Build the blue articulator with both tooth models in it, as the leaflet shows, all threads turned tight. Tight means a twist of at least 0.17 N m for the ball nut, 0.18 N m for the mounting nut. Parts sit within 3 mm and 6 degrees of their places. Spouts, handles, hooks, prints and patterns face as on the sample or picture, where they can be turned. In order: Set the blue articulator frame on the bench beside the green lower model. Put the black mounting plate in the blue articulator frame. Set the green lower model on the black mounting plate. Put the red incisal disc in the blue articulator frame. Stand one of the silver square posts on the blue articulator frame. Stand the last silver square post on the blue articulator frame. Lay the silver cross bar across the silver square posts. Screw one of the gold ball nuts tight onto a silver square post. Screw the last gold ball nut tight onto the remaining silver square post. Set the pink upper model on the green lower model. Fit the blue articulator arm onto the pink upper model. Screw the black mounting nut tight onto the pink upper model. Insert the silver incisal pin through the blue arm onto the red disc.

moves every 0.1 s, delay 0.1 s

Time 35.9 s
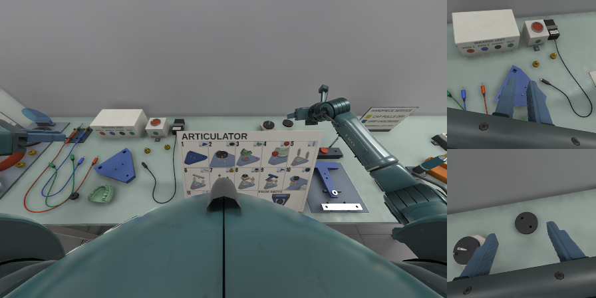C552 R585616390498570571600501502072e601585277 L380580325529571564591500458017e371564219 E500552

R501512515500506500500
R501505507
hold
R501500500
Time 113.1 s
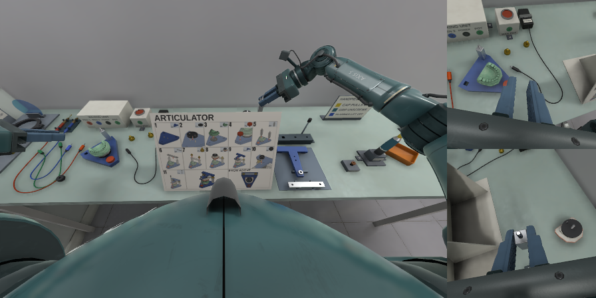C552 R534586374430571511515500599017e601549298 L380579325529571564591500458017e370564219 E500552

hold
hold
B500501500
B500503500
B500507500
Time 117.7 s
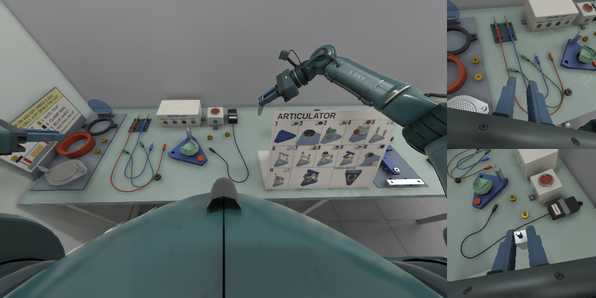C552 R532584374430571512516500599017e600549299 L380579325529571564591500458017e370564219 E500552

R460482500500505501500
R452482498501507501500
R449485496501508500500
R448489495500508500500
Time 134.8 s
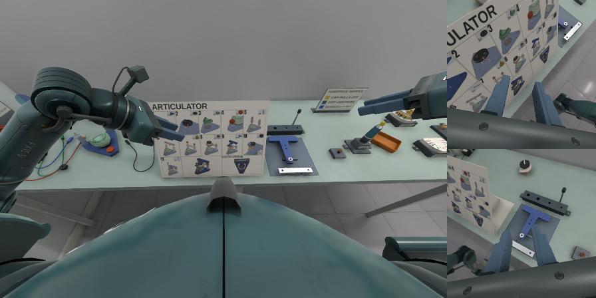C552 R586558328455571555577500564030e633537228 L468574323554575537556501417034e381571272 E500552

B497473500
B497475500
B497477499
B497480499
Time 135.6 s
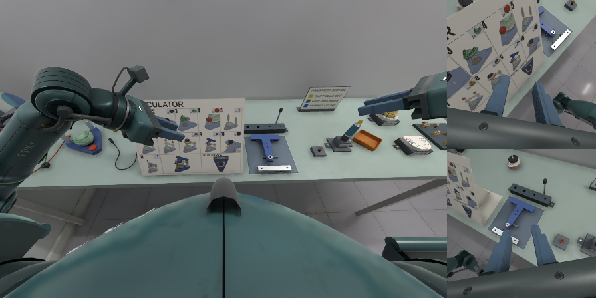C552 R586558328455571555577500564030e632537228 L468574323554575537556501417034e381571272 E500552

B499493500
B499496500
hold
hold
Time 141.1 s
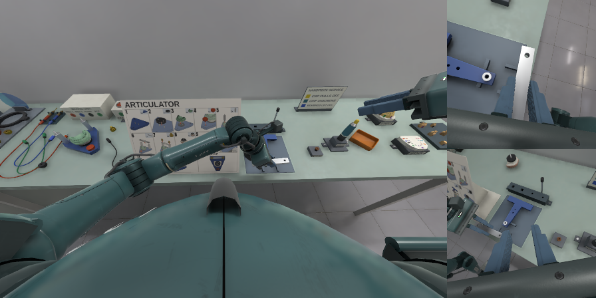C552 R586558328455571555577500564030e633537228 L540609322562578508512501401019e438587296 E500552

L474455486499494500500e483493504
L471457487500494500500e483493504
L468459488500494500500
L466461489500494500500
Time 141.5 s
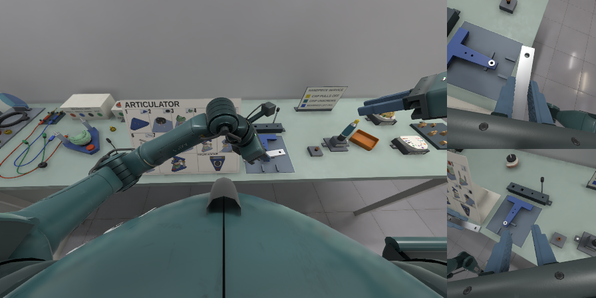C552 R586558328455571555577500564030e633537228 L528589317561578514521501402019e430584298 E500552

L463463490499494500500
L461466491499494500500
L458469492500494501500
L456471493500494501500
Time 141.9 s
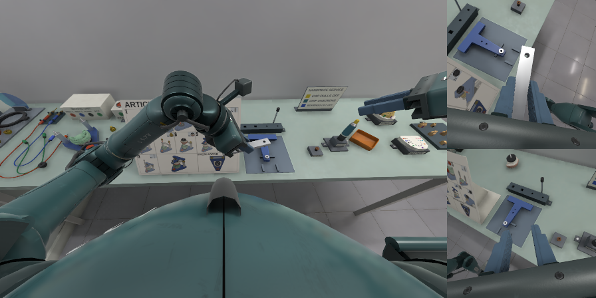C552 R586558328455571555577500564030e633537228 L511574313559578519530501405019e419578299 E500552

L454473494499494500500
L452476495499494500500e468490490
L450480497500494500500e459485485
L449484499500494501500e450479479
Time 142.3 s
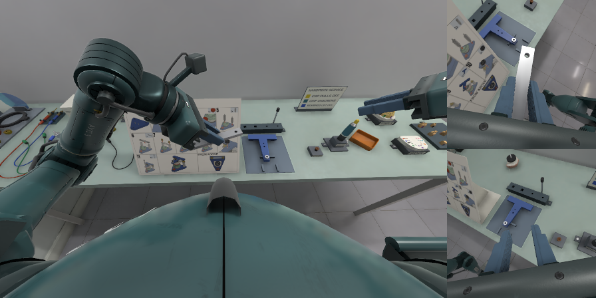C552 R586558328455570555577500564030e633537228 L490564310558578525539500408019e404573295 E500552

L448486500499494500500e450482471
L448489501499494500500
L447494503499494500500
L446497505500494500500
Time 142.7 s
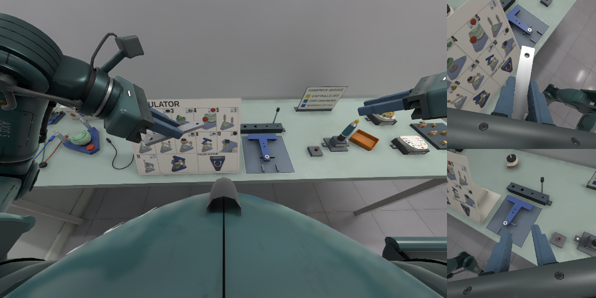C552 R586558328455571555577500564030e633537228 L468559311555578529547500412019e384567280 E500552

L446500506500494500500e465493446
L446503507500494500500e473494445
L447507509499494501500e480498449
L448511510499493501500e491506458
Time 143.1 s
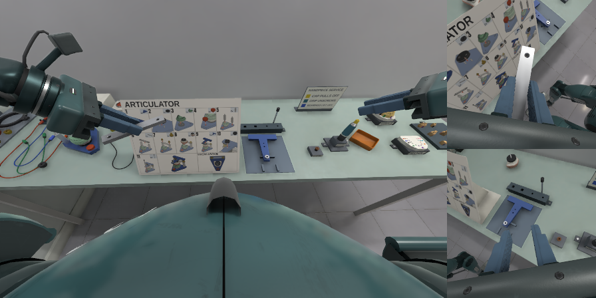C552 R586558328455570555577500564030e633537228 L445560314552578534555500416019e371564257 E500552

L451514511500494500500e500516468
L457515511500495500500e505521478
L467512509500495501500
L479509507
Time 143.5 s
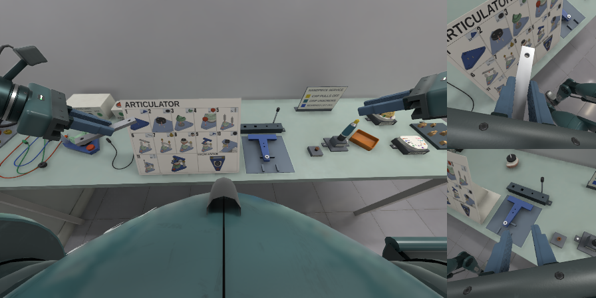C552 R586558328455571555577500564030e633537228 L426566318549578538561500421019e372571247 E500552

L490505504
hold
L500500500500499500500
hold
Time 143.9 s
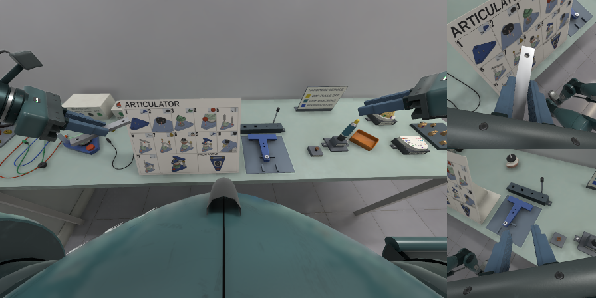C552 R586558328455571555577500564030e633537228 L424567319548579539562500422019e372572246 E500552

hold
hold
B501502500
B504507500
B506513500
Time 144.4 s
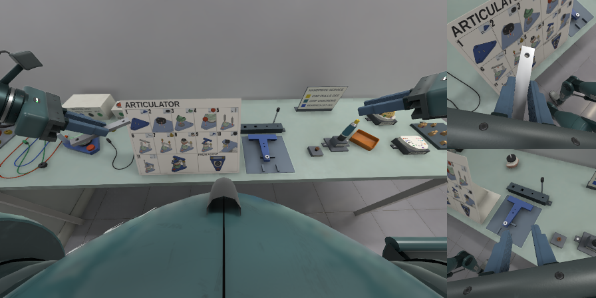C552 R586558328455570555577500564030e632537229 L424567319548579539563500422019e372573246 E500552

B509518500
B511522500
B513526500
B515529499
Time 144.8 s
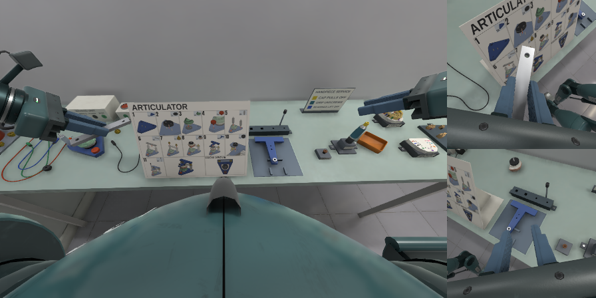C552 R586558328455570555577500564030e632537228 L424567319548579539563500422019e372572246 E500552

B516532499
B517535500
B518537500
B519536500
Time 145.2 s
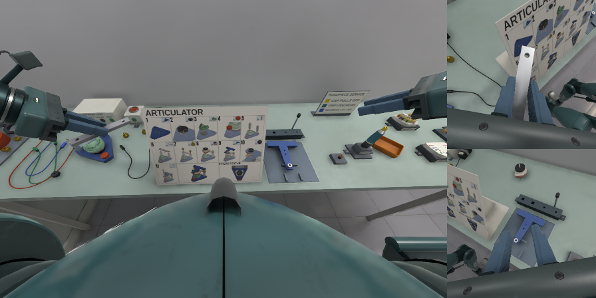C552 R586558328455571555577500564030e633537228 L424567319548579539563500422019e373572246 E500552

B519536500
B518536500
B517535499
B516532499
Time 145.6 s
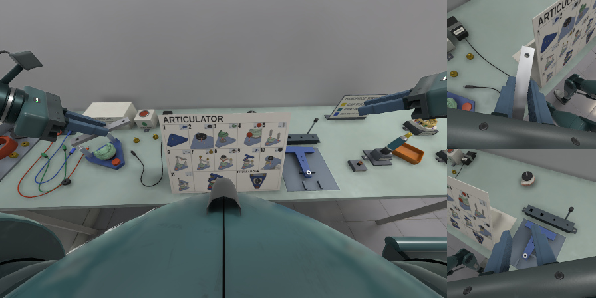C552 R586558328455571555577500564030e633537228 L424567319548579539563500422019e373572246 E500552

B515529500
B513525500
B511522500
B508517500
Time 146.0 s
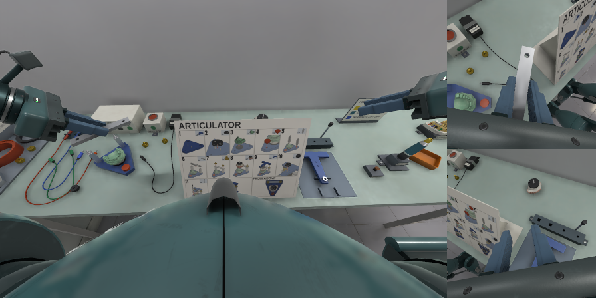C552 R586558328455571555577500564030e633537228 L424567319548579539562500422019e373572246 E500552

B506512500
B504507500
hold
hold
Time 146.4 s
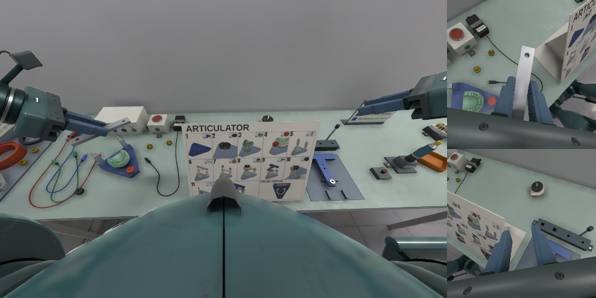C552 R586558328455571555577500564030e633537228 L424567319548579539562500422019e373573246 E500552

hold
hold
hold
L494503502500499500500
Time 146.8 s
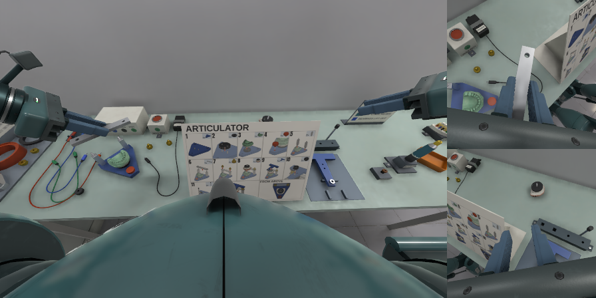C552 R586558328455571555577500564030e633537228 L424567319548579539563500422019e373573246 E500552

L487506504
L478511507500498500500
L470517510501496500500
L466524514501495501500
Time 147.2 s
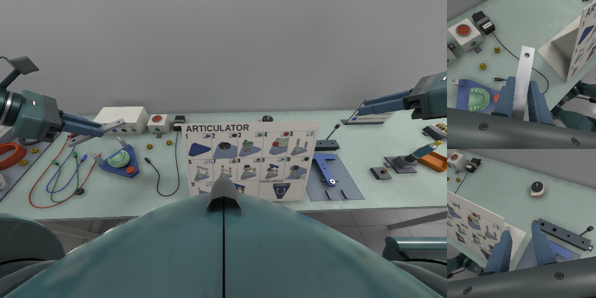C552 R586558328455571555577500564030e633537228 L417571321547578540564500424019e373575244 E500552

L465528516500494501500
L466531518500494500500
L468533519500494500500
L472534520500494500500
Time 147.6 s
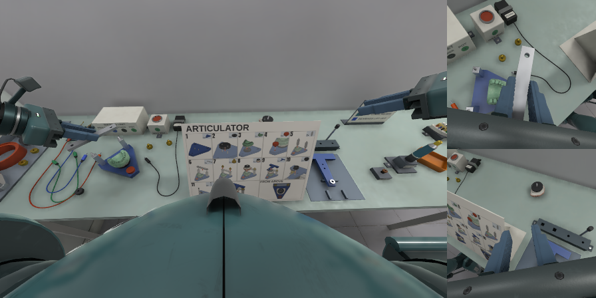C552 R586558328455571555577500564030e633537228 L400585330543578545571501430019e377580240 E500552

L475535520500494500500
L478535519500495501500
L482532518500495501500
L488523513500496500500e506508506
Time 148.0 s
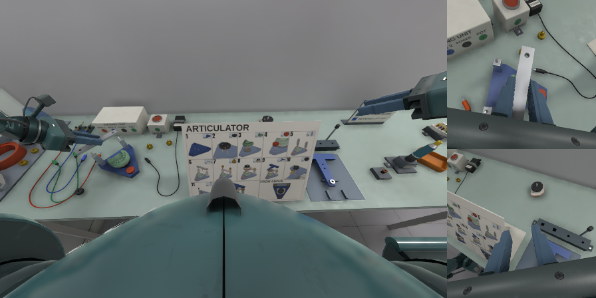C552 R586558328455571555577500564030e633537228 L390600338539579548577500436019e378583242 E500552

L493515508
L497507504501499500500
hold
hold
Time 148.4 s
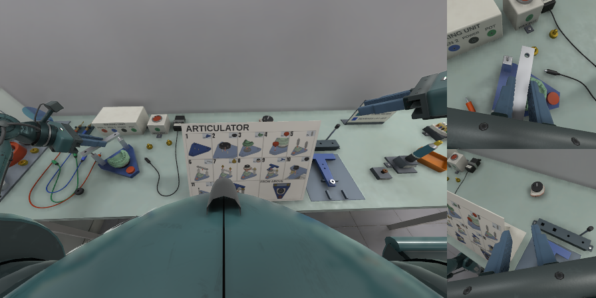C552 R586558328455571555577500564030e633537228 L388604340539578549578501437019e380584243 E500552

hold
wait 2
L498502503
L495504506
L491507510500499501500
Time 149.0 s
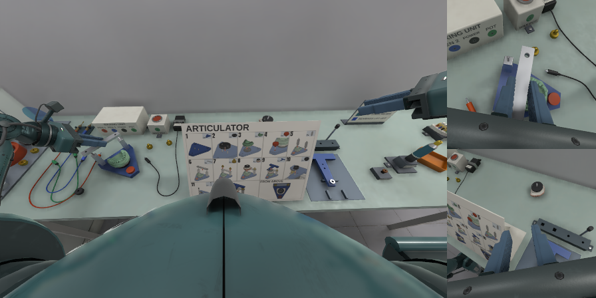C552 R586558328455571555577500564030e633537228 L387605341539578549578501437019e380584244 E500552

L490509512
L491511511
L493510508500499500500
L497509504
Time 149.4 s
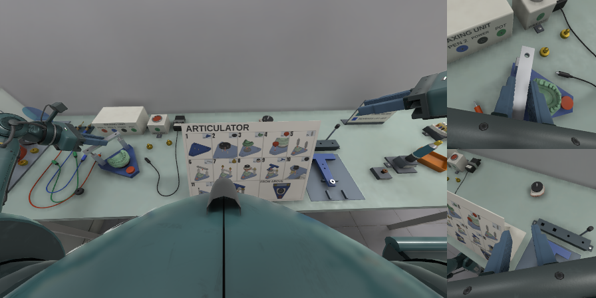C552 R586558328455571555577500564030e633537228 L384609346538579549579501438019e380584248 E500552

L500508501
L500509500
L500509500
L500508500
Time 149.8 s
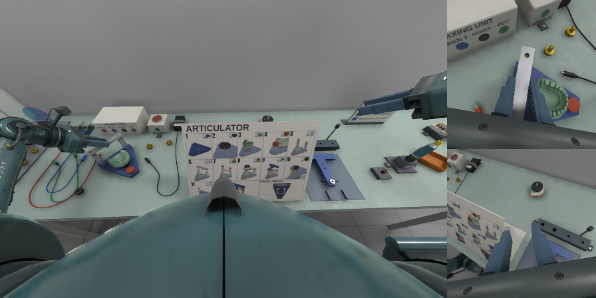C552 R586558328455571555577500564030e633537228 L383613346537579549579501439019e381585248 E500552

L500507500
L500506499
L500504499
hold
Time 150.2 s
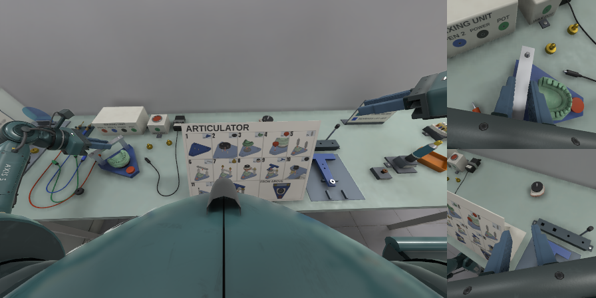C552 R586558328455571555577500564030e633537228 L383615346537578550579501439019e381586247 E500552

hold
L500502500
L500501500499500500512
hold
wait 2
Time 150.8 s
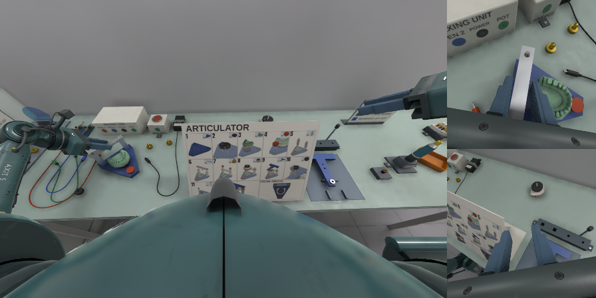C552 R586558328455571555577500564030e633537228 L383616346537579549579501439031e382586247 E500552

hold
hold
L500495500
L500490500
L502483501498499500500
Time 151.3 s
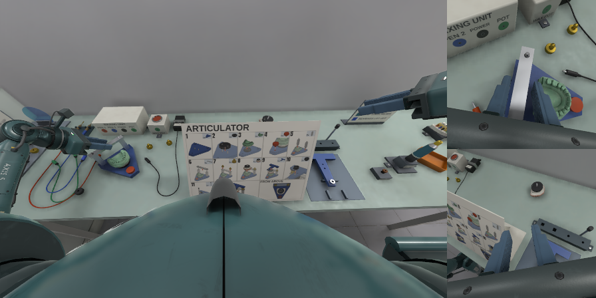C552 R586558328455571555577500564030e633537228 L383614346537579549579501439031e381585247 E500552

L505480503496497501500
L511480506492493502500e497492514
L517483508489490502509
L522488510486489502500
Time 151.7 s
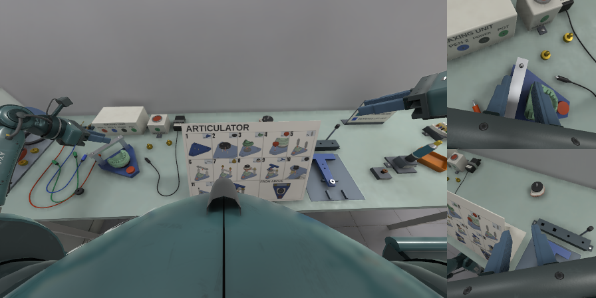C552 R586558328455571555577500564030e633537228 L387606348532583545583497445031e380582251 E500552

L525494511485489503500
L527499512486488503500
L527504512486487504500
L526508512486486504500
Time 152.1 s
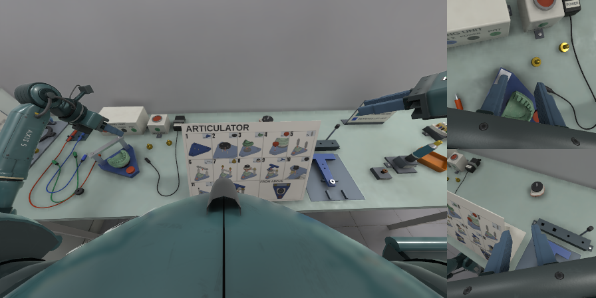C552 R586558328455571555577500564030e633537228 L399605353521594528593490464040e383579267 E500552

L524512512487486505500
L522517510488487506500
L520521508488487506500
L516523506489487506500e517498521
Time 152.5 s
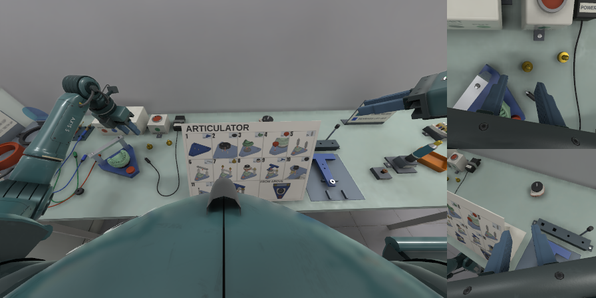C552 R586558328455571555577500564030e633537228 L409612357508599512599493485040e393580280 E500552

L512524505490488506500
L507519503493491505500
L505513501495494503500e507498508
L502506500
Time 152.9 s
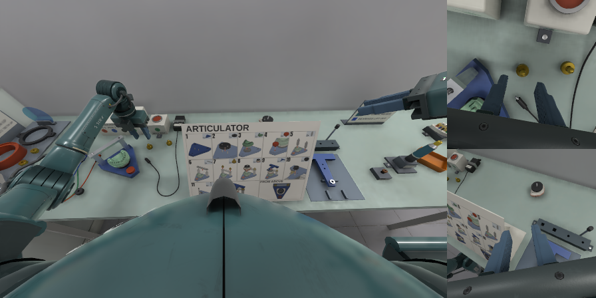C552 R586558328455571555577500564030e633537228 L413620359500600502600500499040e397580285 E500552

hold
hold
L500500501e496496501
Le490489501
L500500500e486483501
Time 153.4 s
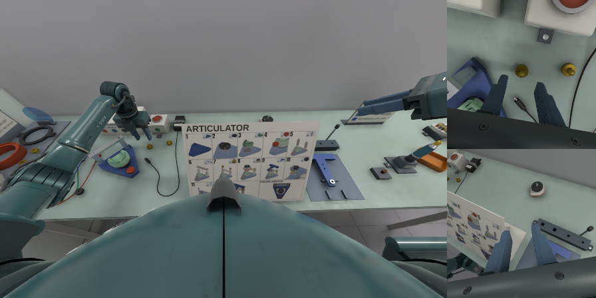C552 R586558328455571555577500564030e633537228 L413621359500600501600500500040e396577286 E500552

Le486480501
L500500500500500500500e488480502
Le489480502
L500500499e489480502
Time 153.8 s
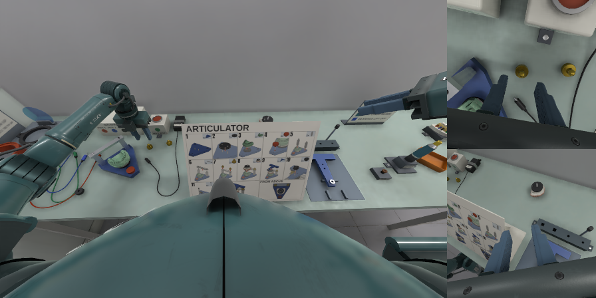C552 R586558328455571555577500564030e633537228 L413621359500600501600500500040e391568287 E500552

Le491480503
Le493480504
Le494479504
Le495481503
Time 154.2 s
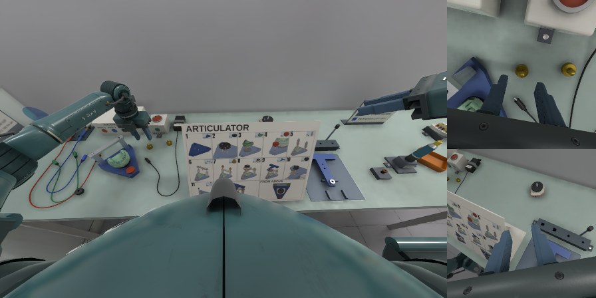C552 R586558328455571555577500564030e633537228 L413621359500600501600500500040e387559288 E500552

Le497481505
L499500500e498484504
L499500500e499490503
Le500499501
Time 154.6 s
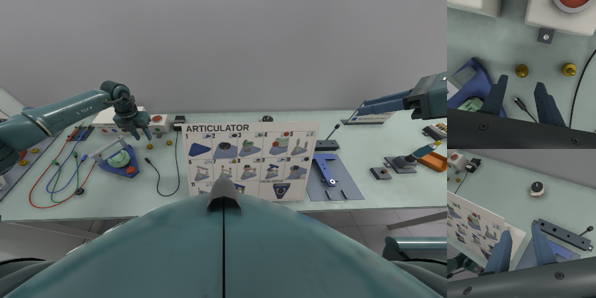C552 R586558328455571555577500564030e633537228 L413621359500600501600500501040e386553290 E500552

hold
hold
hold
L501504500
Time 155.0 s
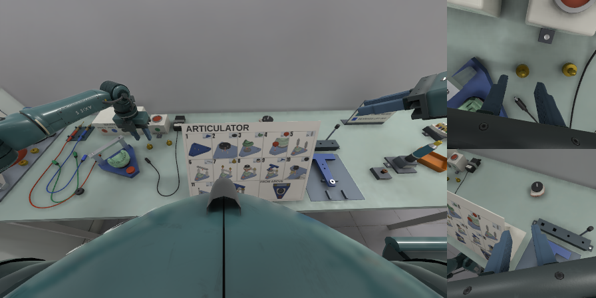C552 R586558328455571555577500564030e633537228 L413621359500600501600500500040e386553289 E500552

L501508500
L501514500499500500500
L501519500
L501520500
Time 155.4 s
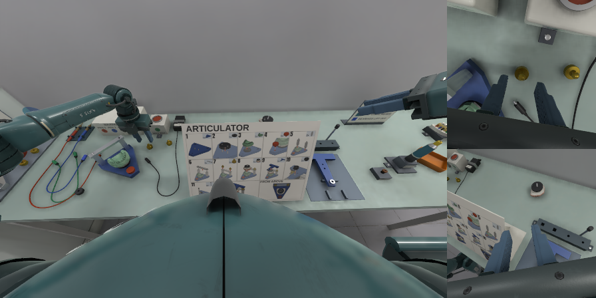C552 R586558328455571555577500564030e633537228 L413626359500600500600500500040e388556290 E500552

L500519500
L500516500
L500512500500501500500
L500507500
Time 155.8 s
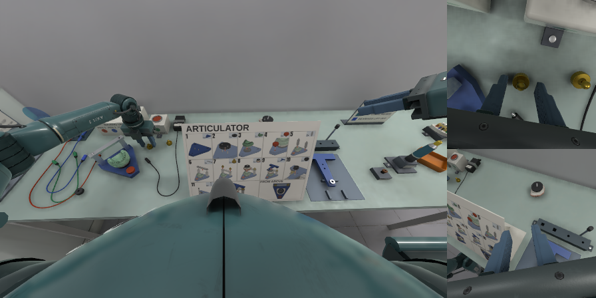C552 R586558328455571555577500564030e633537228 L413633359500600500600500500040e389559291 E500552

L500505500
L500503500
hold
hold
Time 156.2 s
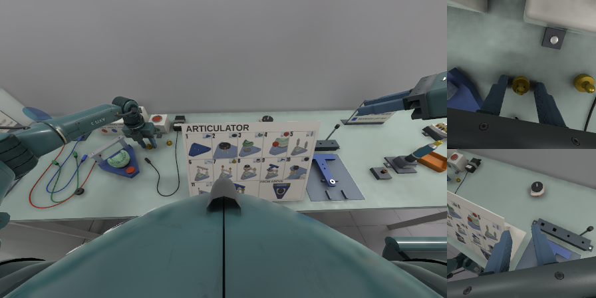C552 R586558328455571555577500564030e633537228 L413635359500600500600500500040e390559291 E500552

L500499500500500500482
hold
hold
hold
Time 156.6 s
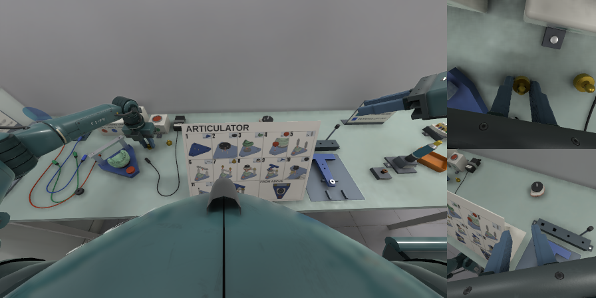C552 R586558328455571555577500564030e633537228 L413634359500600500600500500025e389559291 E500552

hold
L500500500
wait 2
L500496500500499500500
L499490500500498500500
L497479500500495500500
L494470499500491500500
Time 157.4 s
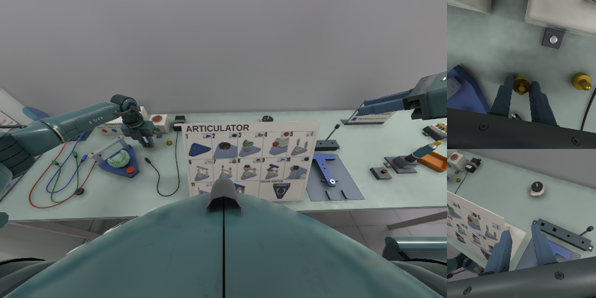C552 R586558328455571555577500564030e633537228 L413630359500600500600500503024e388557290 E500552

L489462498500487500500
L484459497500484500500
L478460496500482500500
L472465495500482500500
